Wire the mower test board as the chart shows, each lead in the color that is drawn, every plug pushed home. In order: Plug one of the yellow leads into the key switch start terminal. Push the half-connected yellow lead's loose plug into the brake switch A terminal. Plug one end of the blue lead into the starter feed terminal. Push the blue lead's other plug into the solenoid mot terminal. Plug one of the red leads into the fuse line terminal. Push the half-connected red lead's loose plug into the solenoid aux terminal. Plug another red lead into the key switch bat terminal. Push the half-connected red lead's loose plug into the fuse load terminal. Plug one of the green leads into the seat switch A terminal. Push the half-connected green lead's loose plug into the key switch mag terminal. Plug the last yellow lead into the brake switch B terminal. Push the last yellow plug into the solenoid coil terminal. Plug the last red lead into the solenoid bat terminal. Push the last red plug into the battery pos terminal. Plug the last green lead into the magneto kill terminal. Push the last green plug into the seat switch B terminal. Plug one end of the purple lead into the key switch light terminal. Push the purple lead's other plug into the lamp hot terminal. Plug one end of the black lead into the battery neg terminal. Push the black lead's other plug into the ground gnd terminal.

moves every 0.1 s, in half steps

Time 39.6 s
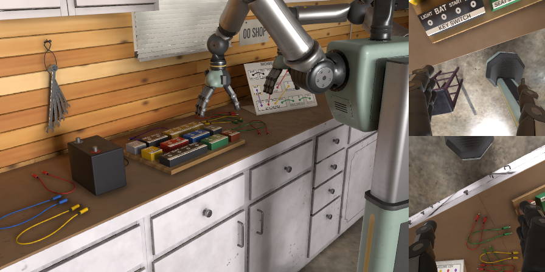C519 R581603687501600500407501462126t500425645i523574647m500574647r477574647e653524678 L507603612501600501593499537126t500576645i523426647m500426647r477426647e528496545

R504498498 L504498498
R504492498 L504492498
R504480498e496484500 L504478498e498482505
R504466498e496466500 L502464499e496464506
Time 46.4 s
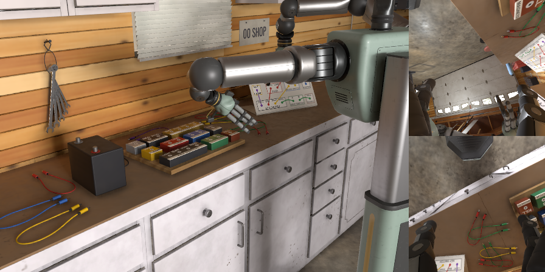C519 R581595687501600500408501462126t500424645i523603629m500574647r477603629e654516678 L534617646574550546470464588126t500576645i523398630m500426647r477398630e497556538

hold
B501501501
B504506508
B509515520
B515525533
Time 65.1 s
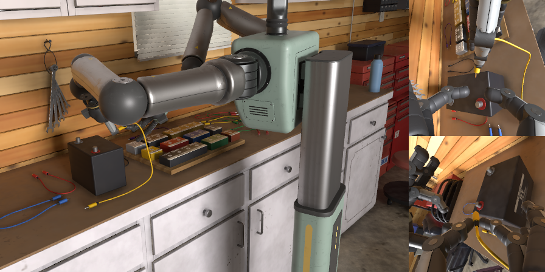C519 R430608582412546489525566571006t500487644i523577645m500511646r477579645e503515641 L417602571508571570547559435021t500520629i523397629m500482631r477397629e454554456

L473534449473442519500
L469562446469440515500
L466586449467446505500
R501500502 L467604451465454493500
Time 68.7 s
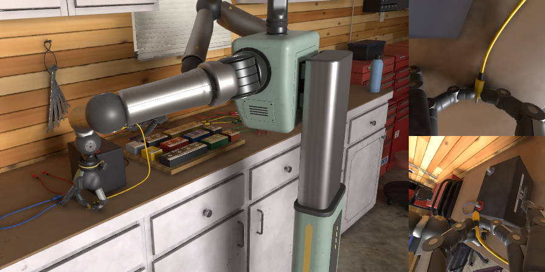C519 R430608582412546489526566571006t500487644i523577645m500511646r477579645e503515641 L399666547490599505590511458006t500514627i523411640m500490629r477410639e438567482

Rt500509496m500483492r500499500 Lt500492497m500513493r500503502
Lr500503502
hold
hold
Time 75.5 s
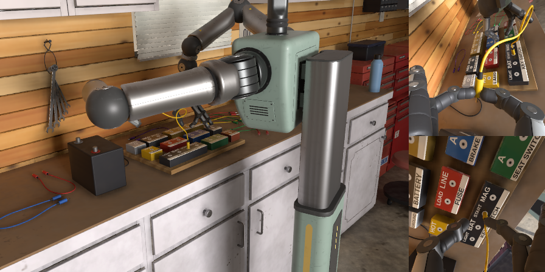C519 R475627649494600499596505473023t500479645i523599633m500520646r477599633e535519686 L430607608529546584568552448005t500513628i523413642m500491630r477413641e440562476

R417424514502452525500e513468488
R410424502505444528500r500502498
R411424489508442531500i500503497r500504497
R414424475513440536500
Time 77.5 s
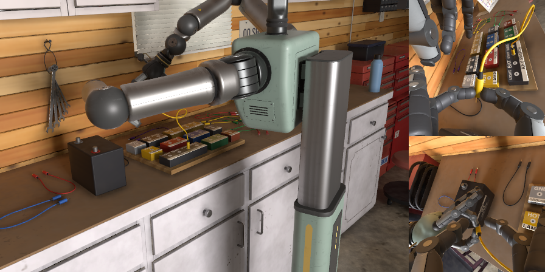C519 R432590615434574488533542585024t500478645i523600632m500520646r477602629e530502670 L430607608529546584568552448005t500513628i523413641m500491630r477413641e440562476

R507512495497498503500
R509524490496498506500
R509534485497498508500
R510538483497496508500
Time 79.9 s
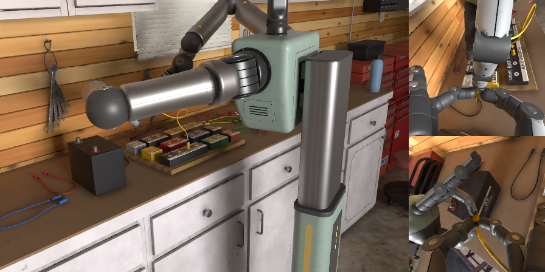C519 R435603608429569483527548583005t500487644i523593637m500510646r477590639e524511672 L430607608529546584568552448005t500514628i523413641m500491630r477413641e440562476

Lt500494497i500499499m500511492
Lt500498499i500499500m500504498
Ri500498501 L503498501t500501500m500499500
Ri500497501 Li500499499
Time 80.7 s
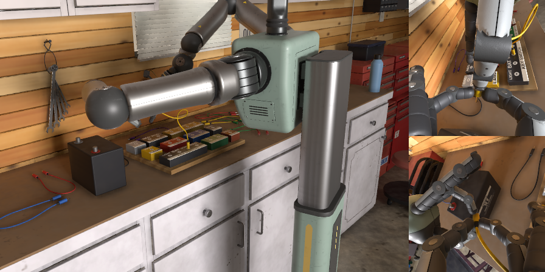C519 R435603608429569483527548583005t500487644i523582643m500510646r477586642e524511672 L430607608529546584568552448011t500516629i523414642m500488630r477413641e440562476

Ri500495502 Lt500507500i500491494r500492494
Ri500496502 Lt500504500i500489492r500488491
Lt500500501i500494495r500489492
Lt500499500i500496497r500492493
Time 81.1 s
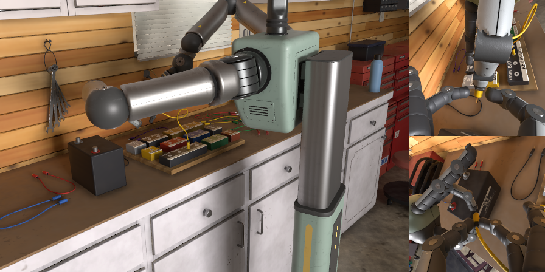C519 R435603608430569483527548583005t500487644i523578645m500510646r477586642e524511672 L430607608529546584568552448021t500521629i523406637m500482630r477401632e440562476

Li500496496r500495496
Lt500499500m500500501
Lr500497497
L502496499i500495496r500498498
R505498502 L500496496
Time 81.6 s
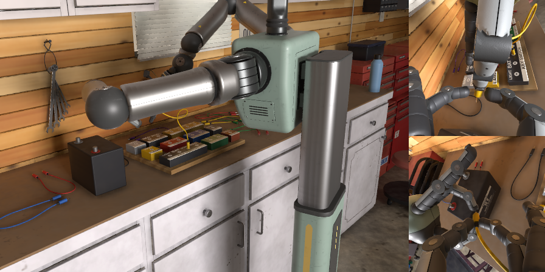C519 R435603608429569483527548583005t500487644i523578645m500510646r477586642e524511672 L430607608529546584568552448020t500520629i523406636m500482631r477399630e440562476

R512500513500504500500 L501494491i500496497r500497497
R519504527498508501500 L500492489i500496497r500497497
R534510547496514500500 L499488487i500496496
R547514567495522498500e535504533 L501486487
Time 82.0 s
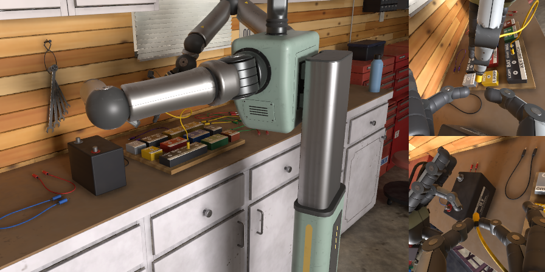C519 R439604613429569486532550581005t500487644i523578645m500510646r477586642e528512676 L429606606529546584568552448020t500520629i523401633m500482631r477399631e441562474

R559518586494526496500e548502539 L500484483i500496496
R566520594493528492500e560514551 L498482479i500496496
R568522598491528489500e572536566 L495480478i500496496
R568522604491528482500e583550570 L492478475
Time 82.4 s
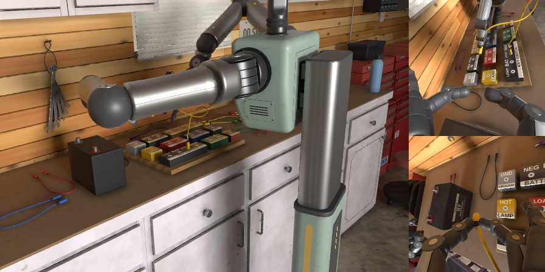C519 R452609634431572497550551569005t500487644i523578645m500510645r477587642e541515687 L427602601529546584568552448020t500520629i523402633m500482631r477399631e443560471

R566522603490526476500e578542554 L491476473
R565520601490526470500 L490474470
R564520599490528459500 L487476469
R562520598490528450500e524512512 L486482471i500496496
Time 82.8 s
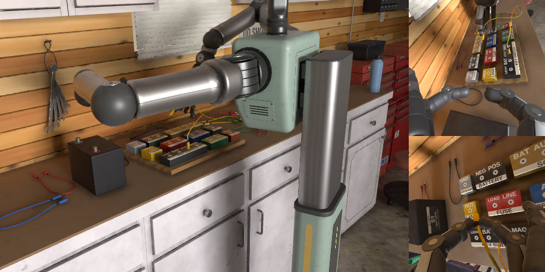C519 R465614654445584502570545555005t500487644i523578645m500510645r477587642e557521696 L425598596529546584568552448020t500520629i523403634m500482631r477399631e446558467

R556520596492526443500e494506500 L488488477
R553522588492524438500e462490485 L493490488
R543526573494520444500e439490477 L498494494
R531536554496516454500e433502480
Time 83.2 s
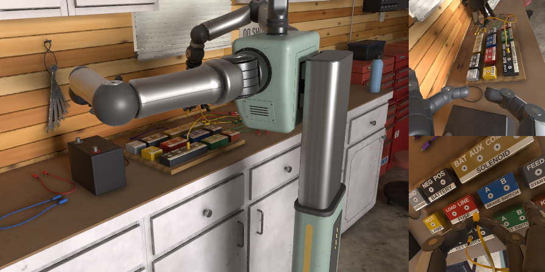C519 R479620675490599502593509536005t500487644i523578645m500510645r477587642e553521695 L422595592529546584568552448020t500520629i523403634m500482631r477399631e447557465

R520546533499510470500e439514484 Li500496497
R513554516500506483500
R510556509
R503548503e480536504 Li500496496
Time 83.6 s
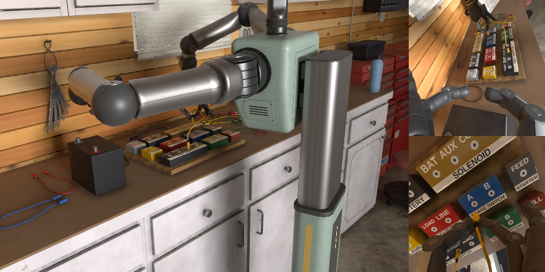C519 R482631680506600501595494531005t500487644i523578645m500510645r477587642e544526693 L422595592529546584568552448020t500520629i523401632m500482631r477399631e447557465

R503534501e488536507
R502522499e491528506 Li500496497
R502510499e494516502 Li500498498
Li500496497
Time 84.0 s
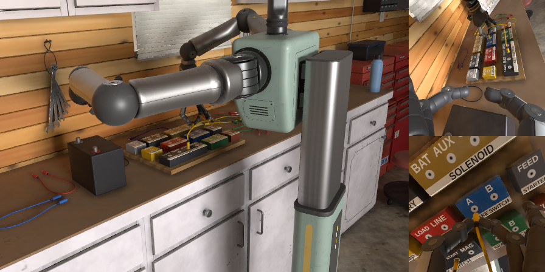C519 R482637680506600501595494531005t500487644i523578645m500510645r477587642e543531695 L423595592529546584568552448020t500520629i523399631m500482631r477399631e447557465

hold
R503498501 Li500499499
hold
R503500501 Li500499499
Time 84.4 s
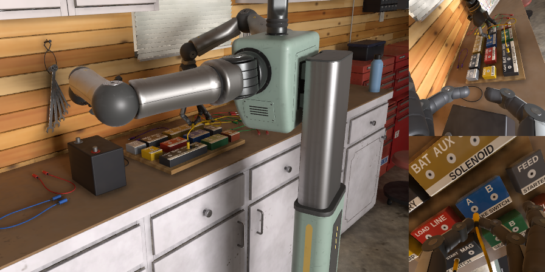C519 R482637681505600502595495531005t500487644i523578645m500510645r477587642e543531695 L423595592529546584568552448020t500520629i523399631m500482631r477399631e447557465

R501502502
R501506502499500503500
R501508502
R501510502499500503500
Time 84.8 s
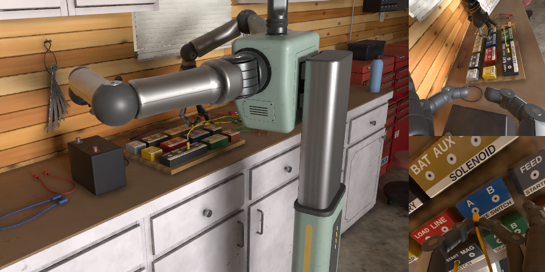C519 R481639681504600501595496531005t500487644i523578645m500510645r477587641e543532695 L423595592529546584568552448020t500520629i523399631m500482631r477399631e447557465

R503510501
R504510500
R503510501
R502508499
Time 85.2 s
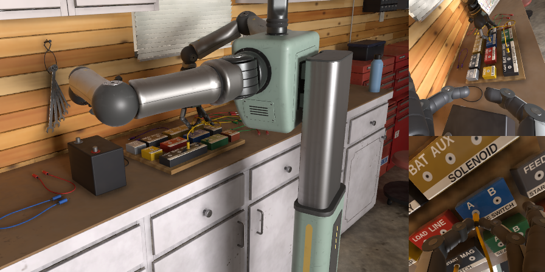C519 R481641681504600501595496531005t500487644i523578645m500510645r477587641e543534696 L423595592529546584568552448020t500520629i523399631m500482631r477399631e447557465

R502508499
R504510500
R504514500
R503514501
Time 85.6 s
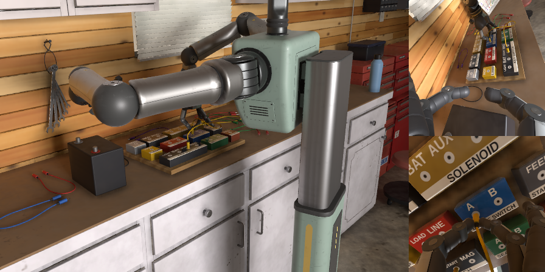C519 R481643681503600501595496531005t500487644i523578645m500510645r477587641e543535696 L423595591529546584568552448020t500520629i523399631m500482631r477399631e447557465

R503514501
R504516500
hold
R504512500
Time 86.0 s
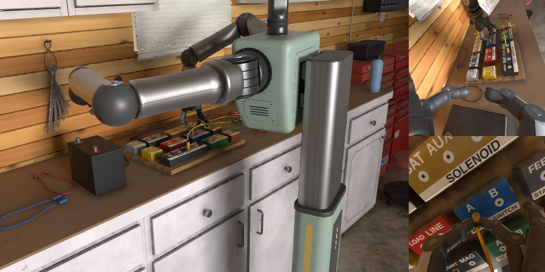C519 R481644681503600501595496531005t500487644i523578645m500510645r477587641e542536696 L423595591529546584568552448020t500520629i523399631m500482631r477399631e447557465

hold
hold
R504504500t500511495m500481491r500501499
R504500500t500501500m500499500r500501500
R503496501t500499500m500501500
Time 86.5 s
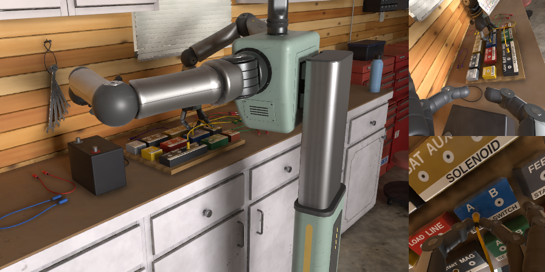C519 R481644681504600501595496531006t500487644i523578645m500511646r477586642e542535696 L422595592529546584568552448020t500520629i523399631m500482631r477399631e447557465

R503494501r500501499
R503494503t500500499
R502490506t500499499m500500499r500499501
R500484511t500495500i500502499m500505500
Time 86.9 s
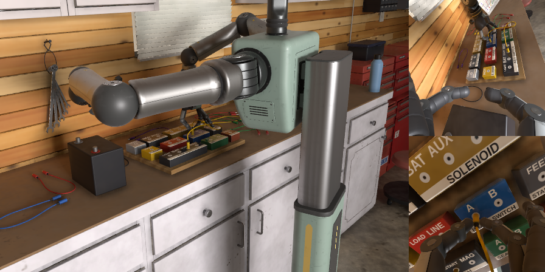C519 R481643682504600501595496531009t500485644i523578645m500512646r477587641e543535696 L422595592529546584568552448020t500520629i523399631m500482631r477399631e447557465

R496478517t500493501i500513493m500507501r500508494
R495466524t500495501i500514492m500507501r500512492
R492452529t500497501i500514492r500509493
R493436531i500513491r500507495
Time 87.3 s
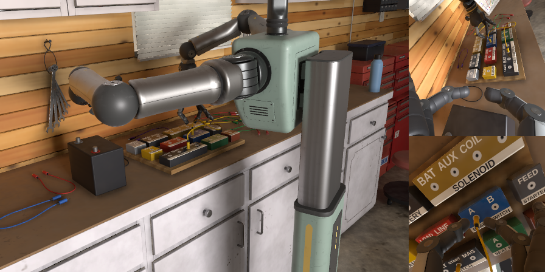C519 R480636687504600501595496531021t500480644i523591638m500519646r477593637e544531696 L422595592529546584568552448020t500520629i523399631m500482631r477399631e447557465

R494426528t500499500i500511492r500509492
R496424521t500499500i500507494r500509492e504462488
R498430516i500504496e501464487
R501448508i500502498r500507494e498476490
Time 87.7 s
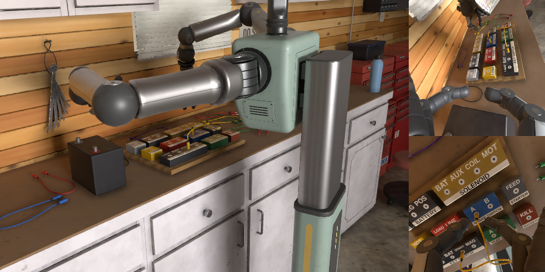C519 R478620692503600501595496531023t500479645i523600632m500520647r477598634e547524694 L423595592529546584568552448020t500520629i523399631m500482631r477399631e447557465

R502464504i500504496e497484493
R501482502i500504496r500504496
hold
Ri500504496
